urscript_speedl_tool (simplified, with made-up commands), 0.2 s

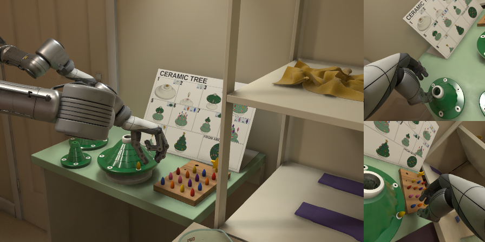R -77 548 1104, 18 98 -12, 95 -14 26, 19, tips 16 33 134, 26 68 136, 7 68 135, -11 44 69. L -336 503 1440, 0 100 0, -82 0 -57, 43, tips 14 -21 134, 26 -80 136, 7 -80 135, -11 -43 71. Base. Camera 655, 1 36 93, 100 -2 0

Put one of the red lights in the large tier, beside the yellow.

right: speedl(in_tool([-0.133, 0.143, 0.091, 0.00, 0.08, -0.64]), a=5)
right: rq_move(208)
right: set_thumb([0.000, 0.000, 0.000])
right: set_index([0.000, 0.000, 0.000])
right: set_middle([0.000, 0.000, 0.000])
right: set_ring([0.000, 0.000, 0.000])
left: speedl(in_tool([0.005, 0.000, -0.001, 0.00, 0.00, 0.00]), a=5)
left: rq_move(150)
left: set_thumb([0.000, 0.000, 0.000])
left: set_index([0.000, 0.000, 0.000])
left: set_middle([0.000, 0.000, 0.000])
left: set_ring([0.000, 0.000, 0.000])
set_base([0.000, 0.000, 0.00])
